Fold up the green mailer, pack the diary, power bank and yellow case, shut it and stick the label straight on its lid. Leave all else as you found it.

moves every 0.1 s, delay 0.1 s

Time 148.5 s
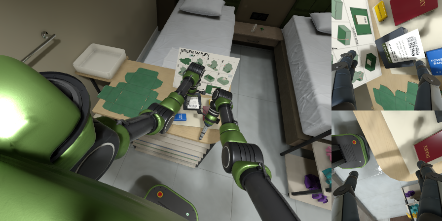C557 R562707352500600500553500585126t500425646i512574647m488574647e562627284 L546697409526588540453548426126t500575645i512426647m488426647e494634326 E532557

R500499498 L500499498
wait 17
R500497501502500500500t500501500i500499500m500499500 Lt500499500i500501500m500501500
R502490516509501499500t500509500i500491500m500491500 Lt500491500i500509500m500509500
R504484531518502498500t500512500i500488500m500488500 L499498498500501500500t500488500i500512500m500512500
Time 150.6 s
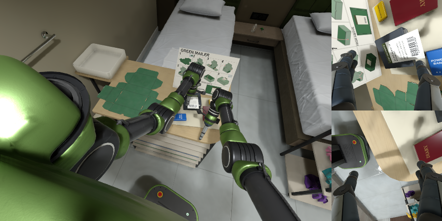C557 R562707352500600501553499585126t500426646i512573647m488573647e562627283 L547697409526588540453548426126t500575646i512427647m488427647e494634326 E532557

R506482526523499498500t500511500i500489500m500489500 L498496495501505499500t500489500i500511500m500511500
R507484508525495499500t500510499i500490499m500490499 L496493491502510498500t500489500i500511500m500511500
R508487490525492499500t500511500i500489500m500489500 L494491487503514497500t500489500i500511500m500511500
R510487481525489499500t500511500i500489500m500489500 L492488484503517497500t500489500i500511500m500511500
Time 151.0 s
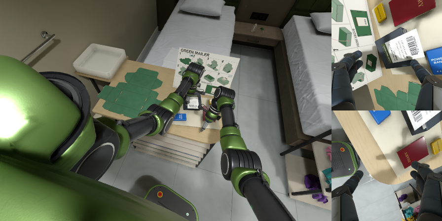C557 R564702360501597525551478583101t500440646i512558647m488558647e561638271 L546696407530587539449549429102t500560646i512441647m488441647e492637323 E532557

R514484474527481499500t500512500i500488500m500488500 L489485479504525496500t500489500i500511500m500511500
R518482468528471497500t500511498i500489497m500489497 L486484474506533496500t500489498i500511497m500511497
R522485463525462495500t500511494i500489493m500489493 L484487470507540496500t500489494i500511493m500511493
R525489461520456493500t500512488i500488487m500488487 L483493467508544496500t500488489i500512488m500512488
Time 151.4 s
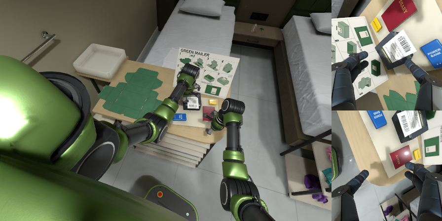C557 R567697355495586550536455582077t500452645i512546646m488546646e561649256 L543692402542584534436554446079t500549646i512453646m488453646e487643318 E532557

R526495460514452493500t500512487i500490489m500490489 L482499465509547498500t500488487i500511489m500511489
R527500461510451492500t500508498i500495499m500495499 L482504465509549499500t500492498i500505499m500505499
R526503461509451491500t500502496i500498496m500498496 L482506465510549501500t500498496i500502496m500502496
R526504461509451489500t500502499i500498499m500498499 L483507465510548502500t500498499i500502499m500502499
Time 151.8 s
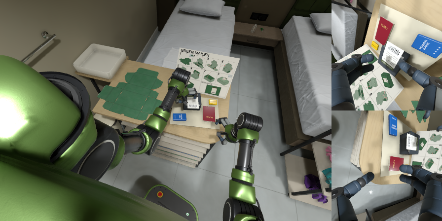C557 R577695341469576557483436575050t500466635i512534636m488534636e564655241 L537691390559580512420560497051t500534635i512466637m488466637e478651307 E532557

R525503461510452487500t500512493i500491495m500491495 L483506464510547504500t500488493i500509495m500509495
R524503461511453485500t500501498i500501500m500501500 L483506464510547506500t500499498i500499500m500499500
R524502462510453483500t500506497i500495498m500495498 L483506464511547507500t500493497i500505498m500505498
R523502462508454481500t500495499i500503498m500503498 L484506464511546509500t500505498i500498497m500498497
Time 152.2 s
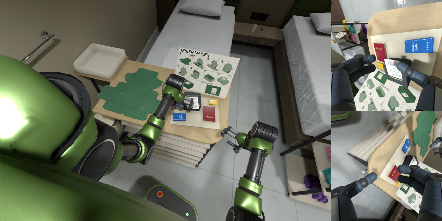C557 R585696328451576543439435545040t500472631i512529633m488529633e564656234 L531693378556582489430554546041t500528631i512470634m488470634e474654299 E532557

R523502463505454479500 L485506465512545510500i500499497m500499497
R522502463502455477500 L485506465512544512500
R522502464500455476500 L485506464512544513500t500502500
R521502464497456474500 L485506464512544514500
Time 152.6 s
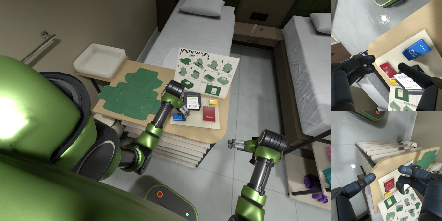C557 R592697315453586522412452501045t500469630i512531631m488531631e562658228 L526696366536590477459538583045t500532629i512469631m488469631e470657290 E532557

R521502464494457473500 L486506463513543516500
R519501466493462474500 L487505466512539515500
R513500476494474481500 L490503476509527511500
hold
